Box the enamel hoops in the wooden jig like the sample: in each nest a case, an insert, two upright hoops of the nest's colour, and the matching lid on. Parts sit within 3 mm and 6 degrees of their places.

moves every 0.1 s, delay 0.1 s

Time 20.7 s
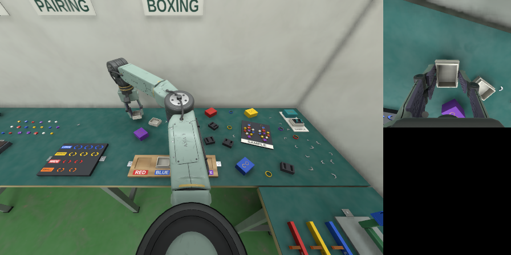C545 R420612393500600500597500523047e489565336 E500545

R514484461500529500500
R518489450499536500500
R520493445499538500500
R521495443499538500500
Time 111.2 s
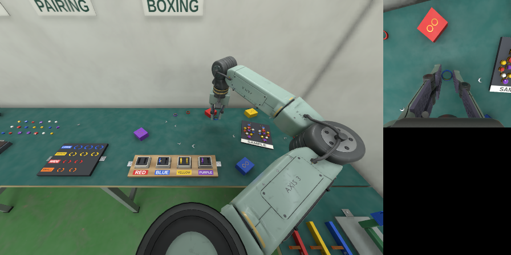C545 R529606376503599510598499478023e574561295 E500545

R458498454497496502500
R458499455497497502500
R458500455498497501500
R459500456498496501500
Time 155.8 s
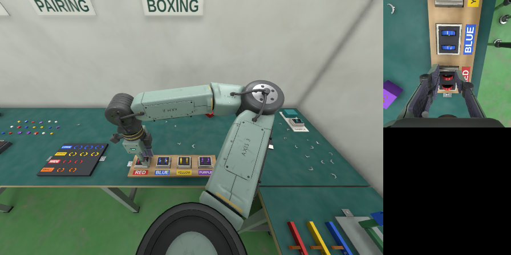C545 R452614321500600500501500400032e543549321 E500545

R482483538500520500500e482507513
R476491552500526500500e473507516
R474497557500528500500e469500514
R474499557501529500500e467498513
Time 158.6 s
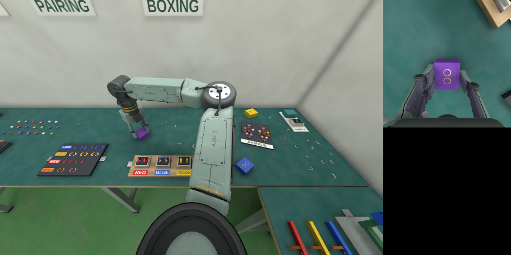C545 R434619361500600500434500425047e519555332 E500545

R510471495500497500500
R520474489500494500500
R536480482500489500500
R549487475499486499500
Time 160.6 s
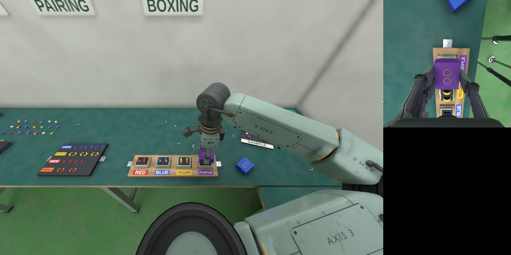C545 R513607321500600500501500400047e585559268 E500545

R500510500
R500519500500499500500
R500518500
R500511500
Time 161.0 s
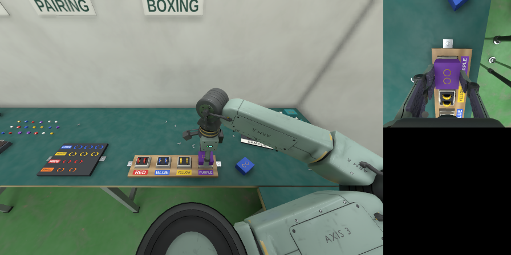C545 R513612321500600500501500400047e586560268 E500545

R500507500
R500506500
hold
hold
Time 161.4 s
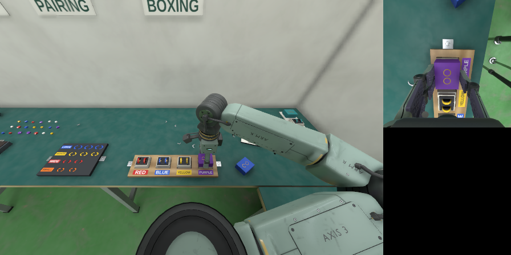C545 R513615321500600500501500400047e586562268 E500545

hold
R500501500500500500509
hold
hold
hold
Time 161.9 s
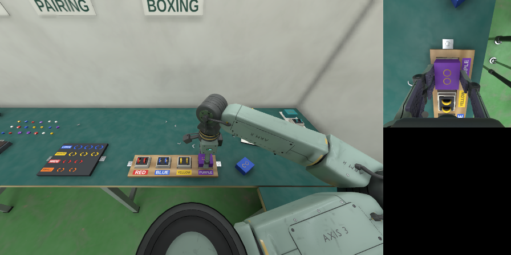C545 R513615321500600500501500400052e586563268 E500545

R500497500
R502488500500499500500
R507479500500497500505
R526480498500489500500
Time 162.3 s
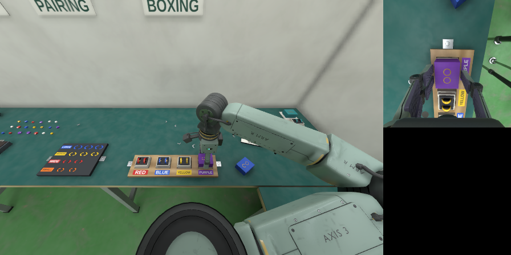C545 R514613321500600500502500400056e586562268 E500545

R546487496500480500500e507502456
R558495494499476500500e504492443
R562498493499474500500e501494444
R560502494500474500500e498498452
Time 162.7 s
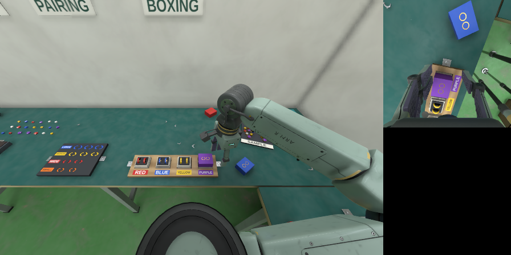C545 R530607319500600500526500403061e588561252 E500545

R554505495500476500500e498505464
R538509497500482499500
R522512498500489499500
R509509499500495499500
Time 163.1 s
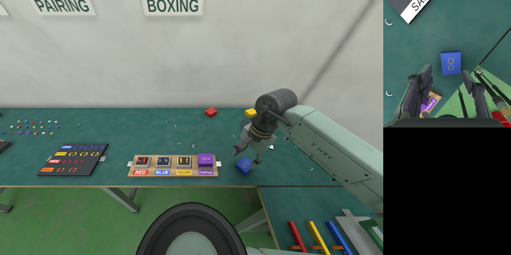C545 R552609317499600500556501417061e588563236 E500545

R503503500500498499500
hold
hold
R499507499
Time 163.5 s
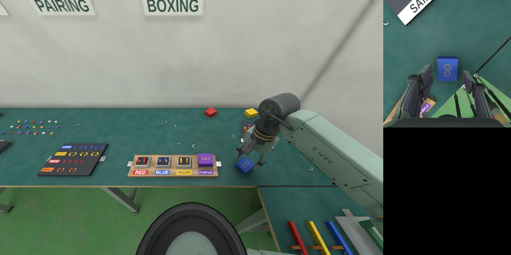C545 R555611317500600500560500420061e588565235 E500545

R499513499
R499514499
R500513500
R500511500
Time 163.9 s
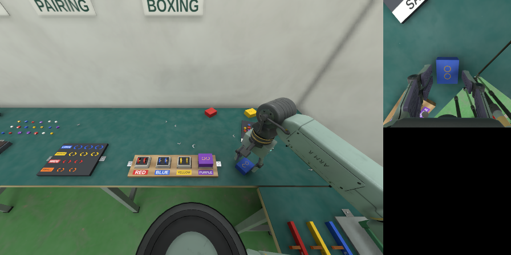C545 R554615317500600500560500420061e588567234 E500545

R500510500500500500484
R500506500
R500503500
hold
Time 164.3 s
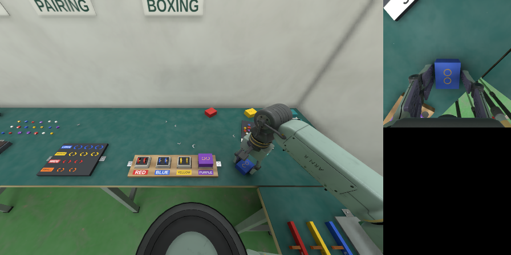C545 R554619317500600500560500420055e589569234 E500545

hold
hold
R500498500
R500487500
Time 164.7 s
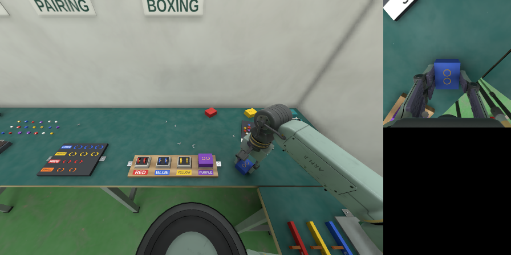C545 R554619317500600500560500420047e589569234 E500545

R499476500
R491472500500502500500
R479474501500505500500
R462480502500509500500
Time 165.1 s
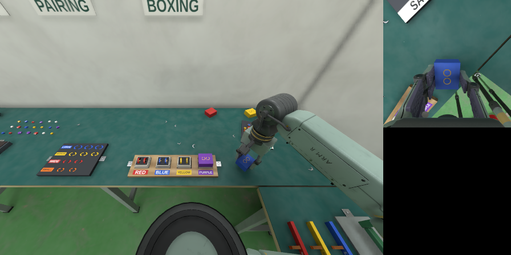C545 R552610317500600500558500419047e588565235 E500545

R447486503500512500500
R441492503500513500500
R440495503500512500500e492470538
R439496503500512501500e488468542
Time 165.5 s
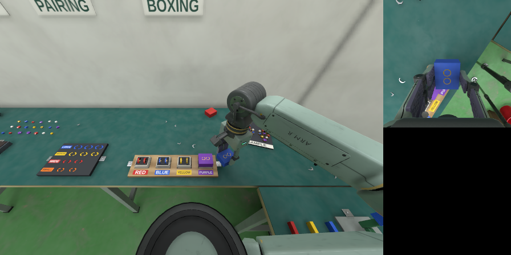C545 R530604318501600500544500410047e587555246 E500545

R438497503500513501500e487479551
R439498503500512501500e487496561
R437500503500512501500e482501568
R439500503500512501500e476502568
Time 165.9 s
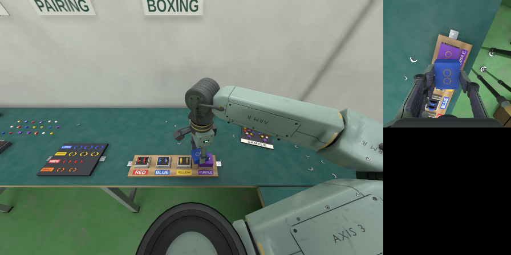C545 R503603319501600500527500404047e581546268 E500545

R440501503500513501500e470506568
R441502504501513501500e464504563
R446504503501512501500e462503554
R460507502500510501500e471508540
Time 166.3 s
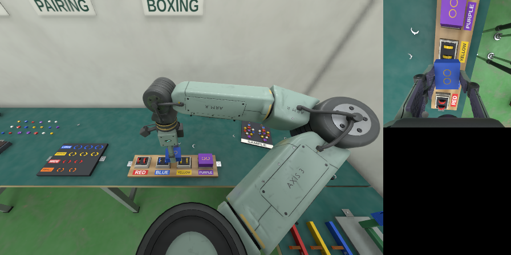C545 R478604320501600500509500400047e568546297 E500545

R477510502500506501500e483508523
R491507501500503501500e495506509
hold
R500500500
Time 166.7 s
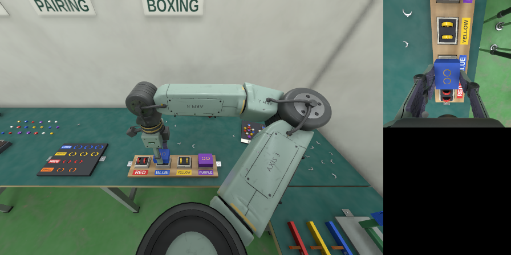C545 R469607320500600500501500400047e559548309 E500545

hold
R500502500
R500510500
R500518500
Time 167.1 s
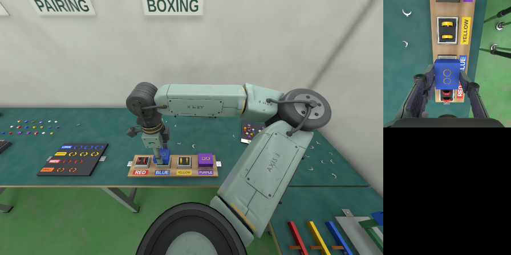C545 R469607320500600500501500400047e559548309 E500545

R499518500
R499511500
R500506500
R500506500
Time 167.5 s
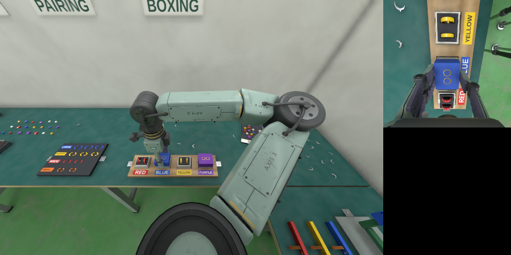C545 R469613320500600500501500400047e559551310 E500545

R500505500
hold
hold
R500500500500500500509
hold
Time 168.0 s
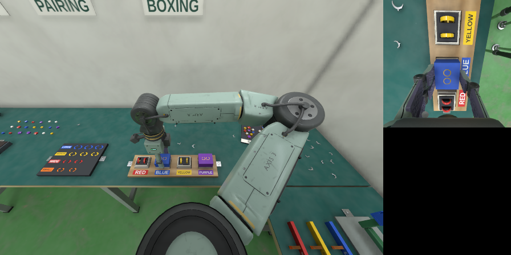C545 R469615320500600500501500400047e559551310 E500545

hold
hold
R500498500
R501489502
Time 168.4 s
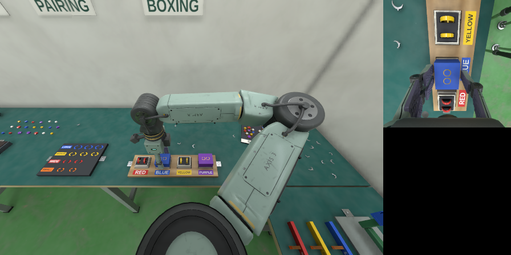C545 R469615320500600500501500400056e559551310 E500545

R504480506500499500500
R514482520500495500500
R524489535500491500500
R532495546500490500500
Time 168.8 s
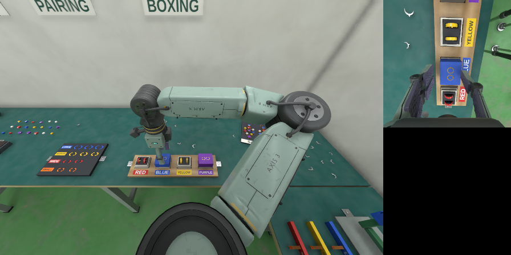C545 R472609324500600500504500400056e561551308 E500545

R534497549500489500500
R535497551500489500500
R534498550501490499500
R535499550501490499500
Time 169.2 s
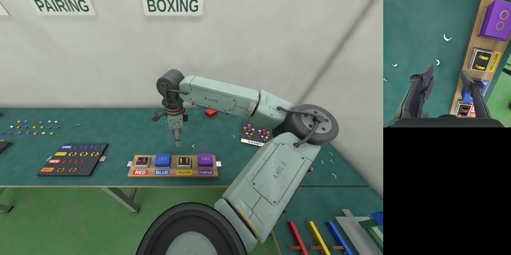C545 R485607344499600499520500402056e566557305 E500545

R535500550501490500500
R535500551501490500500
R534500552501490499500
R533501550501490499500
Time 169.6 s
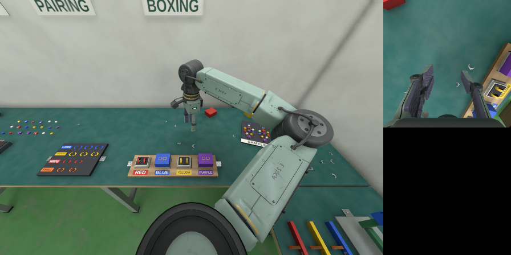C545 R500606366499600500534500406056e566561306 E500545

R533502550501490499500
R535502551501490499500
R533503550501490500500
R532503549501489500500
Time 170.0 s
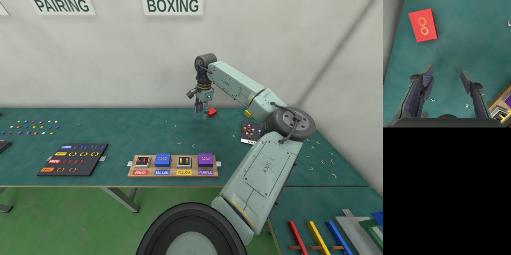C545 R515607387499600499547499412056e561562312 E500545

R529505545501489499500
R521508532502492499500
R511511519502495499500
R505508509
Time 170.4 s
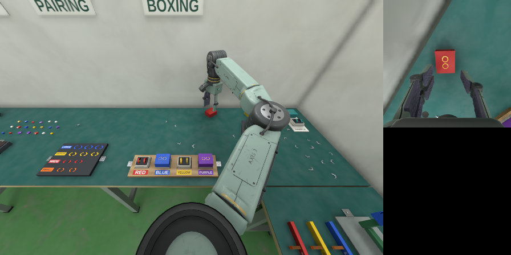C545 R527609404499600499559500419056e552564320 E500545

hold
hold
hold
R500507500
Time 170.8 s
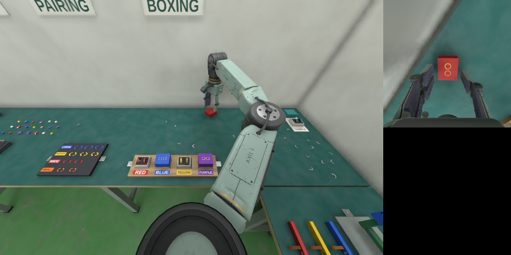C545 R528611407500600500561500421056e551565321 E500545

R500513499
R501515499
R500512500
R500511500
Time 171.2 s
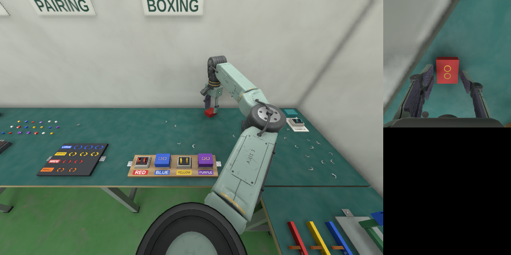C545 R528615406500600500561500420056e552567320 E500545

R500511500500500500489
R500507500
hold
hold
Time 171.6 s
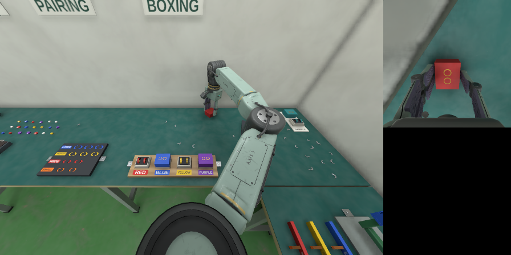C545 R528620406500600500561500420050e553569320 E500545

R500498500
R500487500
R499475498
R492471491500502500500
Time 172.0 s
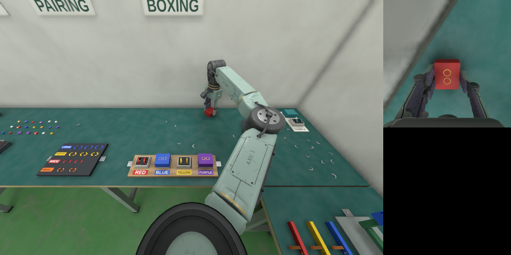C545 R528618406500600500561500420047e552568320 E500545

R483475482500505500500
R471481470500508500500
R462487459500509500500
R457492454499510500500
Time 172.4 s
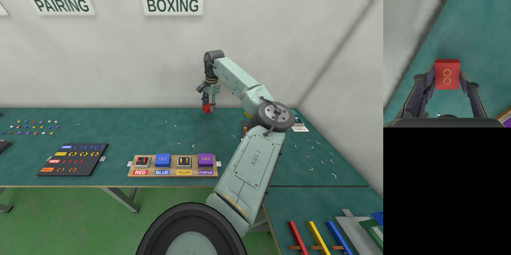C545 R521607399500600501555500417047e555562317 E500545

R456495454499510500500
R455497453499510501500
R455497452499509501500
R456498453499509501500
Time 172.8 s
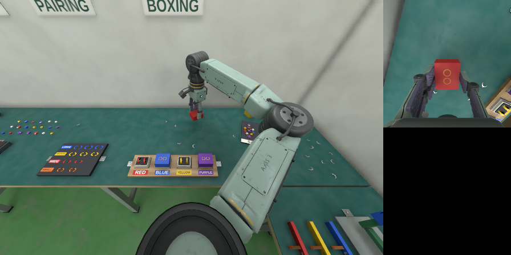C545 R503604379501600501543501410047e561560311 E500545

R455498453499509501500
R454499452499510501500e493495505
R455499453499510500500
R454500453499510500500
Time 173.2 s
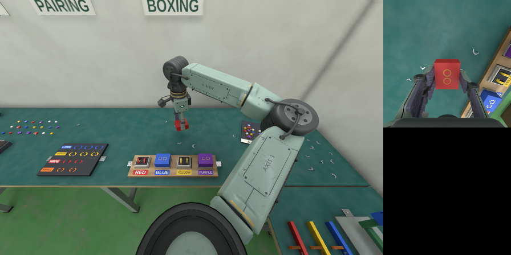C545 R484603359500600501530501405047e560557311 E500545

R455500454499509501500
R455501453499509501500
R455501453499510501500
R455502454500510501500
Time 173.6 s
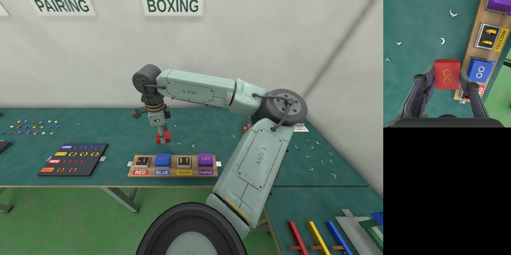C545 R466603340501600501517500401047e552551316 E500545

R460504459500510501500e468494517
R470507469499508501500e475508518
R481509481499505501500e483512514
R492506492
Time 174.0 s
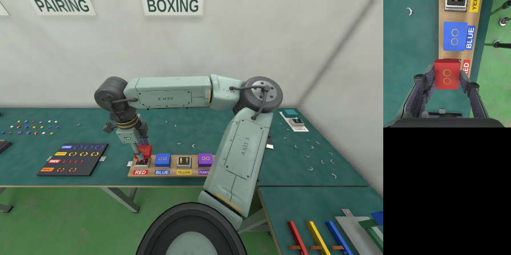C545 R449605322500600501503501400047e540548323 E500545

R498502498499501500500
hold
hold
R499510500
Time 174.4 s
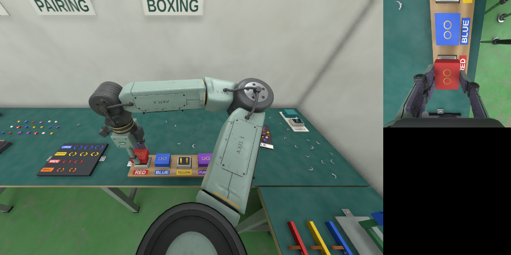C545 R447607320500600500501500400047e537550324 E500545

R499519500
R499518501
R500511501
R500507500
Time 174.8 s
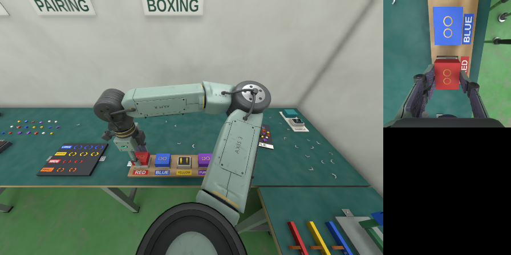C545 R447612320500600500501500400047e537552325 E500545

R500506500
hold
R500501500
hold
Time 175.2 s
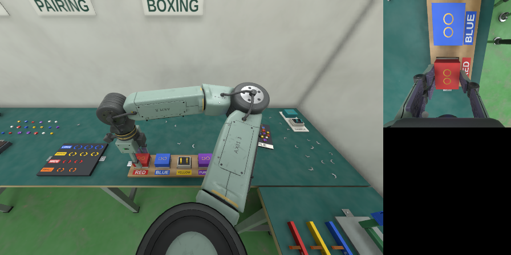C545 R447615320500600500501500400047e537553326 E500545

hold
R500501500500500500509
hold
hold
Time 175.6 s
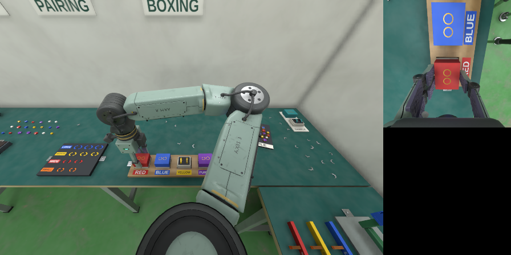C545 R447615320500600500501500400051e537553326 E500545

hold
R502493501
R504483502
R514480509500499500500
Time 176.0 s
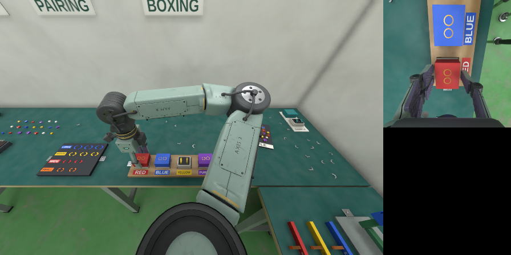C545 R448613321500600500501500400056e538553325 E500545

R531486518500497499500
R545493527500496498505
R552497531500495498500
R555497533500495498500
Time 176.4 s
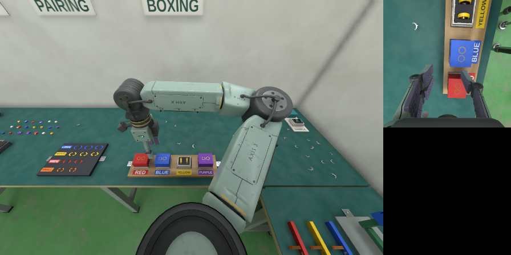C545 R462608329502600500505500400059e548553319 E500545

R556498533500496498500
R555498532501496498500
R555499533501496497500e525493471
R555499533500496497500e520490473
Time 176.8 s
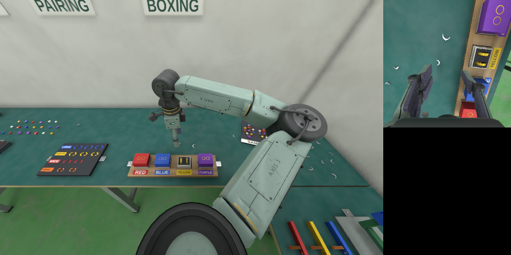C545 R485607343503600501512500401061e564558308 E500545

R556499534500496498500
R555500533501496498500
R556500534501496498500
R555500533501496498500
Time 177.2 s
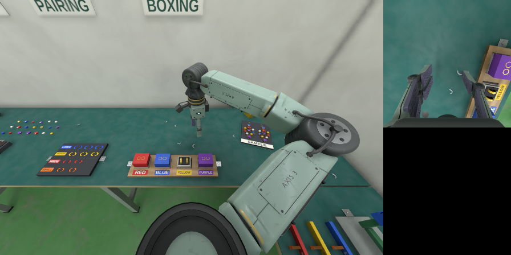C545 R509606357506600501517500402061e571557298 E500545

R556500533501496498500
R555500533501496497500
R555500534501496497500
R555501534501496498500
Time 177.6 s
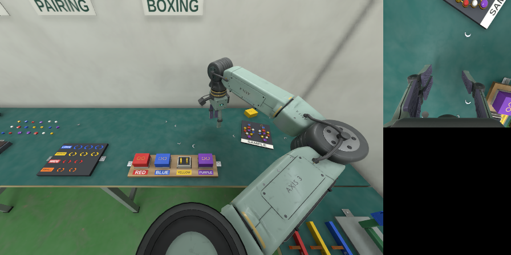C545 R533606372508600502523500403061e574559295 E500545

R554501533501496498500
R555501534502495498500
R554502534502495497500
R555502535502496497500
